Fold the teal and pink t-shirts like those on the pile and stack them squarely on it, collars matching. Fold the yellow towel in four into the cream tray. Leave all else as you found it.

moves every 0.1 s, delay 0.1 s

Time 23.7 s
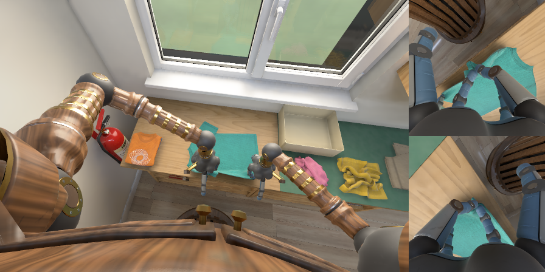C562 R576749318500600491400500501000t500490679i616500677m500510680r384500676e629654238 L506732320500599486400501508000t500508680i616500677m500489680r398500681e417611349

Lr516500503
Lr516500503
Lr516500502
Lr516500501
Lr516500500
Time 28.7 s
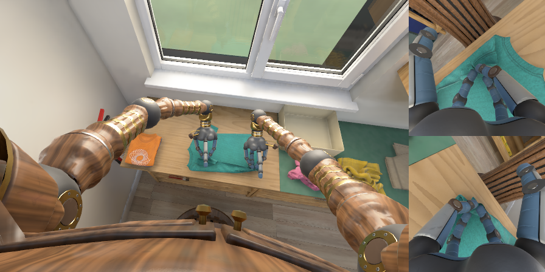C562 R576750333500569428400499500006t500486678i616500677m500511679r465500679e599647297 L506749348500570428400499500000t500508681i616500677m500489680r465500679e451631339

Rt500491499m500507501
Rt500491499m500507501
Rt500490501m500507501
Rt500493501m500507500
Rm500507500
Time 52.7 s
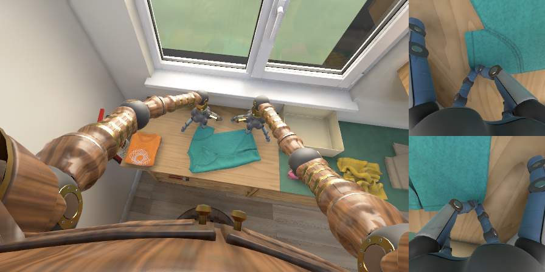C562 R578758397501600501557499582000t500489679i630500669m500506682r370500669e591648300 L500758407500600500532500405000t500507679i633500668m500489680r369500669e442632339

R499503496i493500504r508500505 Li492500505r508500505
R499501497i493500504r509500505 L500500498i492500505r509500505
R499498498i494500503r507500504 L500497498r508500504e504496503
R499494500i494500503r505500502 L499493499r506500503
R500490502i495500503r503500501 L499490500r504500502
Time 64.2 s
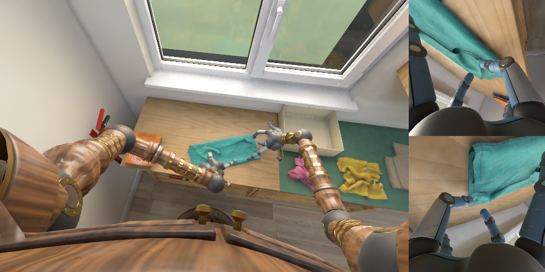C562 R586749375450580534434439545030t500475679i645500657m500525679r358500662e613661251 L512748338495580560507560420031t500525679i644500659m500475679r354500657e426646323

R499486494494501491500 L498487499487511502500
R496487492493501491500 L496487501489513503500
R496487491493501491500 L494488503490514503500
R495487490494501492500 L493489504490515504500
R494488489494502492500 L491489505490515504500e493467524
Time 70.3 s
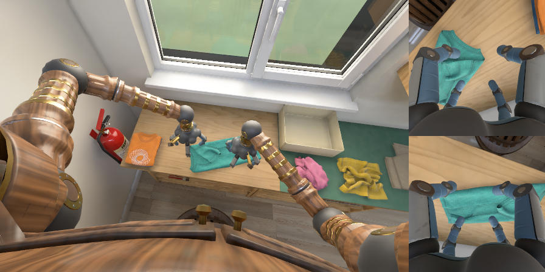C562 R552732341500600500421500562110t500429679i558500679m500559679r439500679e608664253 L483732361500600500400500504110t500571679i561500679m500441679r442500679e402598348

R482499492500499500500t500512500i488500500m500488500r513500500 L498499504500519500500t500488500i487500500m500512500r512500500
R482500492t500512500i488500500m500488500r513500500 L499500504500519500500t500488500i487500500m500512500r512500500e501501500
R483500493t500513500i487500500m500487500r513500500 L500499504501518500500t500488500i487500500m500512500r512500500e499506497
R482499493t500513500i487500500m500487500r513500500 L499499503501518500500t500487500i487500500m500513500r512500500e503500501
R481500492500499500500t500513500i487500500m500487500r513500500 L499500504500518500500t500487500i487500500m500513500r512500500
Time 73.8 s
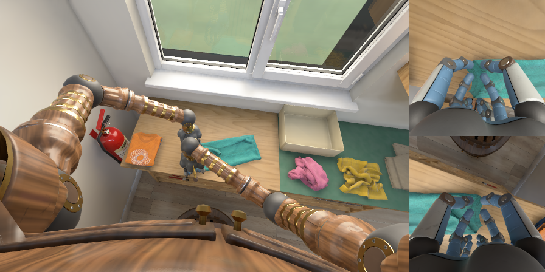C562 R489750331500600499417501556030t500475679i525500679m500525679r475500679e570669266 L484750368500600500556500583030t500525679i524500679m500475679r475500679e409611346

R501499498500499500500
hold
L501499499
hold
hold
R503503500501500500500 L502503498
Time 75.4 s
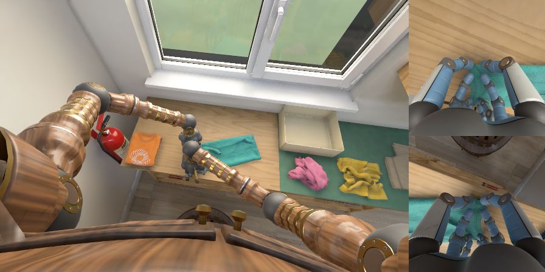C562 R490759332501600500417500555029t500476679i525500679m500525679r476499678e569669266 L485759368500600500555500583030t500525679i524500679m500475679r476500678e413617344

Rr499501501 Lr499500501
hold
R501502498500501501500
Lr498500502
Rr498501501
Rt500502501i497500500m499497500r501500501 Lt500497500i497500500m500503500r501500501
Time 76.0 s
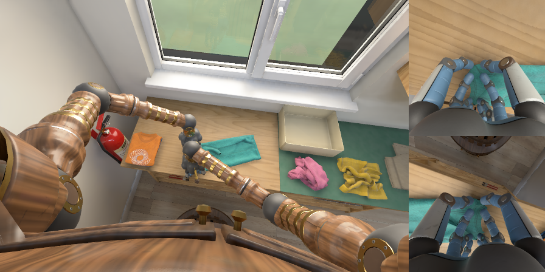C562 R490759332500600500417500556029t500476679i525500679m500524679r476500678e569669266 L485759368500600500555500583030t500525679i524500679m500475679r476500678e412617344

R501502499t500504500i495500500m500495500r504500500 L501501499t500495500i495500500m500505500r504500501
Rt500505500m500495500 Lt500495500i495500500m500505500e500508496
R501503500t500505500i495500500m500495500r505500500 L501502499t500495500i495500500m500506500r504500501e498511493
Rt500505500i495500500m500495500 L501502498t500495500i495500500m500506500r505500500e499510493
R502502499t500505500i495500500m499495500r504500500 Lt500494500i495500500m500506499r499500500e501507495
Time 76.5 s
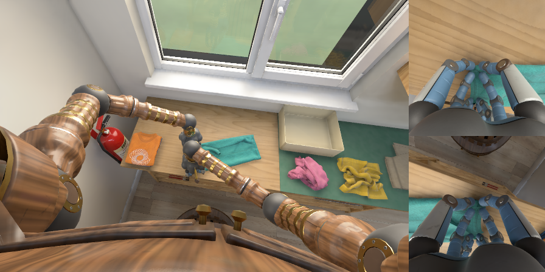C562 R490758332500600501417500556017t500482679i519500679m501519679r481500679e569669266 L485758368501600500555500583019t500519679i519500679m500481680r481500679e411619342

R502503499t500505500i494500500m499494500r499500500 L500502499t500494500i494500500m499507499
R502503499t500505500i494500499m499494499r499500500 L501502499t500494499i494500499m499507499
R502503499t500505500i493500499m499494499 L502501498t500494499i494500499m499507499
R502503500t500501499i493500499m500493499 Lt500494499i494500499m500507499
Rt500500499i492500498m500498499 L502502498t500494500i493500499m500501499
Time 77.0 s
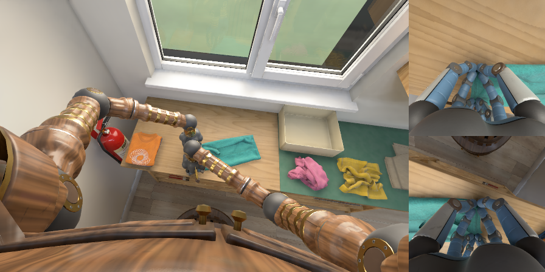C562 R491758333500600500417500556007t500487680i514500680m500514680r481501678e570669266 L486759367500600500555500583005t500511679i513500680m500487680r481500678e411620341

R502503500t500507497i490500494m500491495r507500497 L502502498t500494500i492499501
Rt500518491i476500484m500477485r521500488 L502502498t500492500i491500500
Rt500526484i465500473m500465475r532500479 Li490501498m500504498r501501500
Rt500526482i462499470m501464472r532499477 Lt500485490i478501487m500519490r515501492
Lt500474482i462502475m501532479r528501483
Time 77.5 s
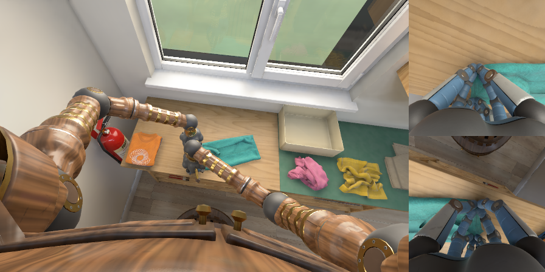C562 R491759333500600500417500556001t500490679i512502680m499511679r486503677e569669267 L486758368500600500555500583002t500508683i510498684m499486680r480499679e411620342

Lt500468477i453502465m502538472r533500477
Lm503533474
hold
hold
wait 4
R502498500 L502501497499499500500
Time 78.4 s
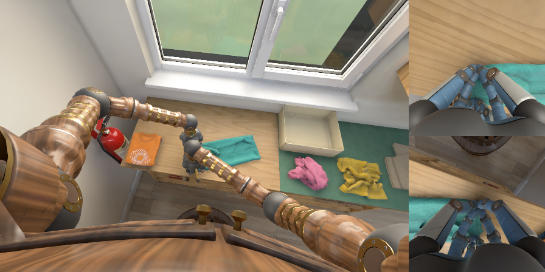C562 R491759333500600500417500556001t500490678i512502679m499510678r487503676e569669267 L486758368500600501555500583000t500507681i509498683m497494677r485500676e412620342

R504494500501502502500 L503498497497497501500
R506489499502504503500 L505492499497495501500
R507485498502505503500i463498471e501505481 L507485500497494502500
R509482499503507503500 L509480501496493503500
R512479500503509504500e483507461 L511479501496492503500
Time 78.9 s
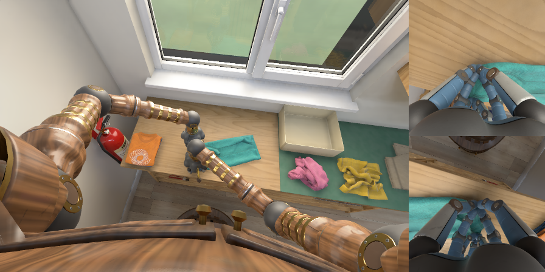C562 R494753333496600503421495561001t500490678i511502679m499510678r487503676e570671258 L488754367497600495548505587000t500507681i509497683m497494677r485500676e413619342

R513478500503509505500e469506453 L513478502496491503500
R515479500502509504500e463503456 L514478502496490504500
R519475503503511505500e459500457 L515479504496490505500
R520476501502511505500e469497467 L517479504496490505500
R521479501501510504500e481496481 L519479504497491505500
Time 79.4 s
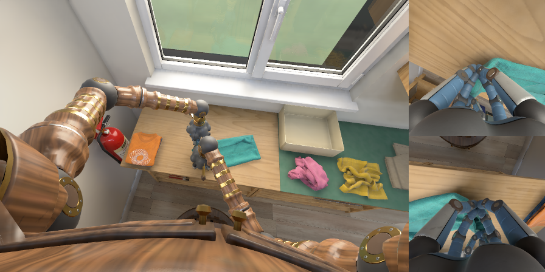C562 R502740335486599509436484575001t500490678i511502679m499510678r487503676e550673231 L497740369491599486529516594000t500507681i509497683m497494677r485500676e421614348

R523480502501510505500e488497488 L521480504498491505500
R523481503500510505500e492499493 L522481504498490505500
R523482503499510505500 L523481503498490505500
R524484503498510505500 L523483504500491506500
R525485504497510505500 L523485504501491506500
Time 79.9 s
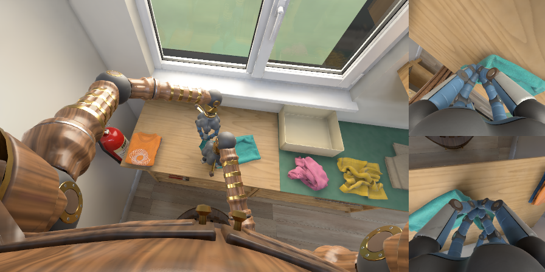C562 R512730337478597511451479585001t500490678i511502679m499510678r487503676e544671226 L507731371486597481511521597000t500507681i509497683m497494677r485500676e430612351

R524487503497509504500 L523487504500491506500
R523489503498508504500 L521489504501492505500
R520492503498507504500 L519491503501493504500e527495503
R517494503497506503500 L516493502501494504500
R512495501498504502500 L512495501501496503500
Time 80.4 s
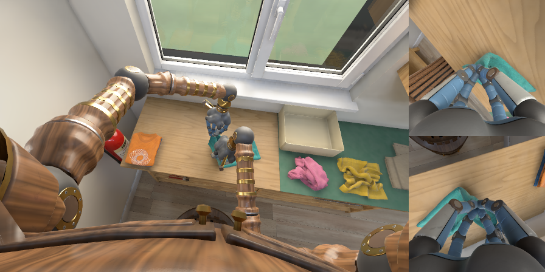C562 R525724340472595510468481593001t500490678i511502679m499510678r487503676e545672229 L518725374479595479493520598000t500507681i509497683m497494677r485500676e448609354

R508497501499502501500 L508497500501498502500
R503498499
R501499499500501500500 L500499499
hold
hold
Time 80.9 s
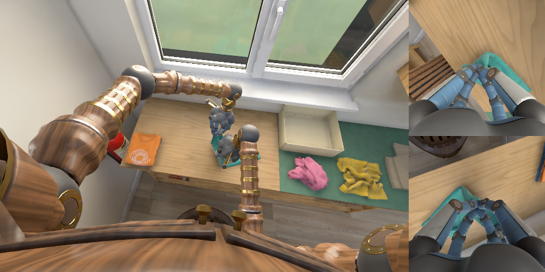C562 R527724340471595510470481594001t500490678i511502679m499510678r487503676e545672229 L520724374477595479491519598000t500507681i509497683m497494677r485500676e451609354

hold
hold
hold
R501500498
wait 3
L500499499500499500500
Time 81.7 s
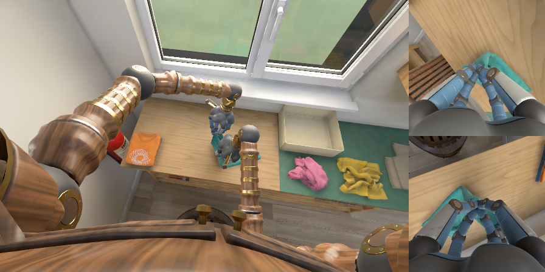C562 R527724340471595510470481594001t500490678i511502679m499510678r487503676e545672229 L520724374477595479491519598000t500507681i509497683m497494677r485500676e451609354

R500500499 L499499499
R498500499 L497499499 B500500499
R496499499500499500500 L495499498 B501499497
R495499499 L494499498500499500500 B501498495
R494500499500499500500 L493500499 B501498495
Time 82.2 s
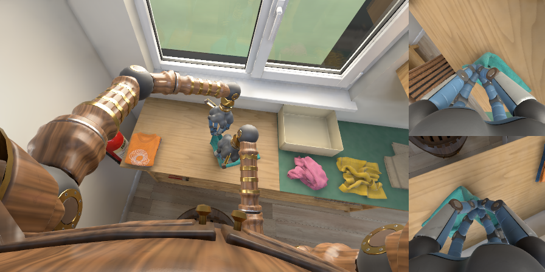C562 R527724340471595509470482593001t500490678i511502679m499510678r487503676e546672230 L519724374478595479490519598000t500507681i509497683m497494677r485500676e449609354

R493500498500499500500 L492500499500499500500 B501498494
R491499498500498500500 L489499498500498500500 B502497492
R489499499 L487499498500498500500 B502497490
R489499499500498500500 L486499498500498500500 B502497490
R488500498 L484499498500498500500 B502496489
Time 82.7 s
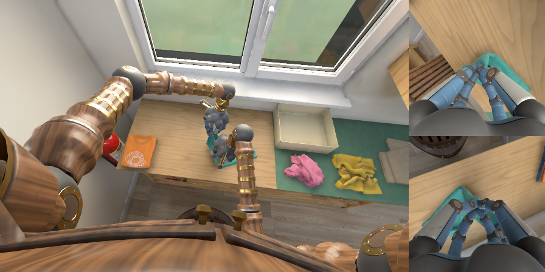C562 R521724340471595508467482593001t500490678i511502679m499510678r487503676e547672231 L513724374479595478487519597000t500507681i509497683m497494677r485500676e443609353

R486500498500498501500e502501504 L482499498500498500500e486497500 B503496488
R485499498501497501500 L482499497500497500500 B503496487
R484499498501497500500 L480499497500497501500 B503495486
R482499497500497500500 L479499496500497500500 B503495485
R483499497500497501500 L479499496500497500500 B504495484
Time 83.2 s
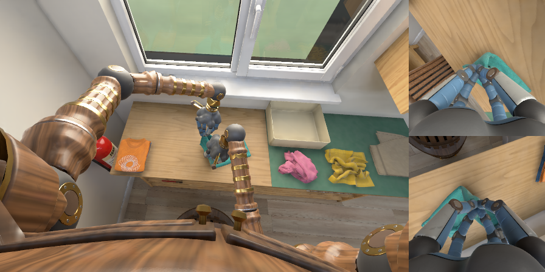C562 R512724339471595507462482591001t500490678i511502679m499510678r487503676e549672232 L502724373480595477481519596000t500507681i509497683m497494677r485500676e431609353

R482499497500497501500 L478499496499497501500 B504494483
R481500497500496500500 L477499496499497501500e481498497 B504494483
R481500496500496500500 L476500495500496500500e478497496 B503494482
R480499495500497501500 L475499494500496500500 B503494482
R479498494500497501500 L474499494500496500500 B504494481
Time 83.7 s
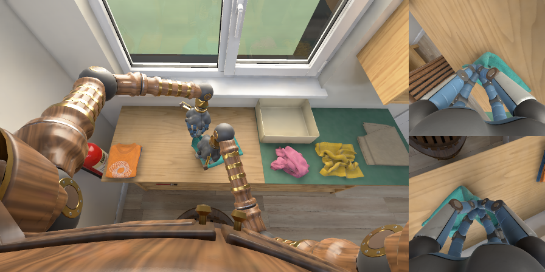C562 R501724338470595505456482588001t500490678i511502679m499510678r487503676e553673236 L488724371481595476475519595000t500507681i509497683m497494677r485500676e417608350

R479499494501496500500 L474499493500496500500 B504494481
R479500495501496501500 L475499493500497500500 B504493481
R479500495500496501500 L475499493500497501500 B504493481
R481499494500496501500e536498534 L475499492500496501500e479496493 B505493480
R481499493500496501500e530497533 L475499492499496500500e478495492 B504494480
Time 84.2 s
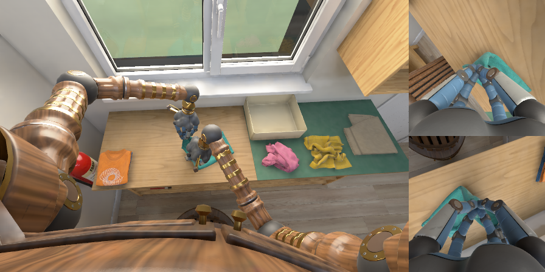C562 R488724336470595503449481584001t500490678i511502679m499510678r487503676e566673247 L474724368483595475468519593000t500507681i509497683m497494677r485500676e404606345

R481499493500496501500e520496529 L475499492499496500500 B504494481
R478499492500496501500e512495526 L474499491500496500500 B504494481
R479499493500497501500 L474499491500496500500 B504493481
R481499493500497501500 L476499490500497501500 B504494482
R482499493500496501500 L478499490500497501500 B504494482
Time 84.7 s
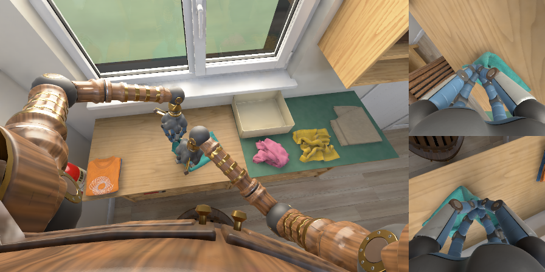C562 R478724333470595501444482581001t500490678i511502679m499510678r487503676e571671257 L461724364485595473462519590000t500507681i509497683m497494677r485500676e392605339

R483499493500496501500 L479499491500496500500 B504494482
R483499493500497501500 L479499491500496500500 B504494483
R484499493500497501500 L480499490500497500500 B503495484
R484499492500497500500 L480499490500497500500 B503495485
R485499492500497500500 L481499491500497500500 B503495485
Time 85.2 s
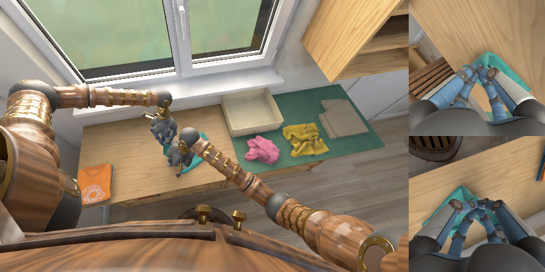C562 R468724329470595499439482577001t500490678i511502679m499510678r487503676e571669266 L449724359487595473456519588000t500507681i509497683m497494677r485500676e381604332

R486499493500497501500 L483499491500498501500e489495493 B503495486
R488499494500497501500 L485499492499498501500e491495494 B503495487
R489499494 L486499492499498500500e490497492 B503496488
R490499494500498500500 L488499493500498500500 B502497489
R490499493 L489499493500498500500 B502497490
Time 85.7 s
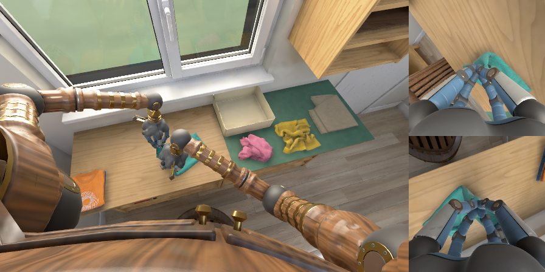C562 R460724326470595497435482574001t500490678i511502679m499510678r487503676e569667272 L439724355488595471452520586000t500507681i509497683m497494677r485500676e374601327

R491499494500498501500 L489499493500498500500 B502497492
R493499495 L491499494 B502497493
R496499496500499500500 L494499495500499500500 B501498494
R497500496 L496499496 B501498495
R498500497 L496499496500499500500 B501499496
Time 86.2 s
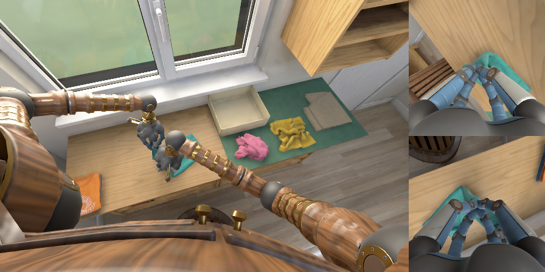C562 R456724324470595496433482572001t500490678i511502679m499510678r487503676e567666275 L435724352489595471450520584000t500507681i509497683m497494677r485500676e370601323

R498499498
L499499498 B500500499
hold
hold
hold
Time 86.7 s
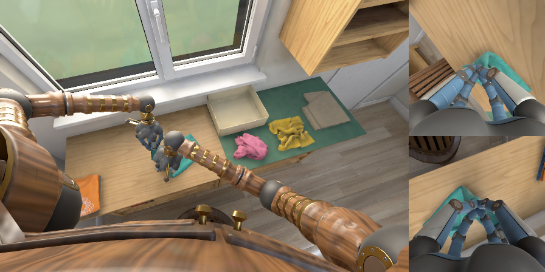C562 R455724324470595496433482572001t500490678i511502679m499510678r487503676e567666276 L433724352489595471449520584000t500507681i509497683m497494677r485500676e369600322

hold
R501499499
Re499501504 Le500502500
Re500505505 L500498499e498503500
R501498498e500508506 Le498504501
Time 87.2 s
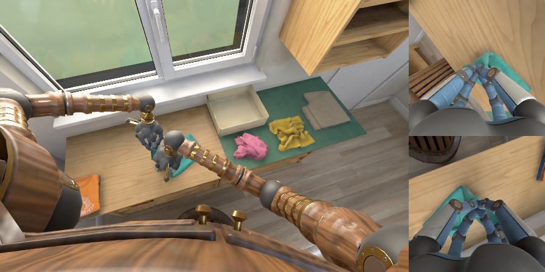C562 R455722324470595496433482572001t500490678i511502679m499510678r487503676e567665276 L433723352489595471449520584000t500507681i509497683m497494677r485500676e369600322

Re500509507 Le497505501
Re499511508 Le497506501
Re499513508 Le497507501
R501499499e499514509 Le496508500
Re499515510 Le496508500
